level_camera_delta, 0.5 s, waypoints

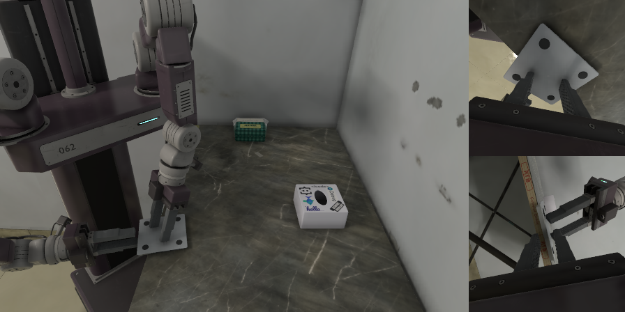R -258 605 544, 98 0 21, 0 -100 0, 26. L -187 587 556, -27 94 -21, 61 0 -79, 48. Camera 611, 0 55 84, 100 0 0

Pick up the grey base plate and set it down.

R519501504500500500500 L500502499500500500501
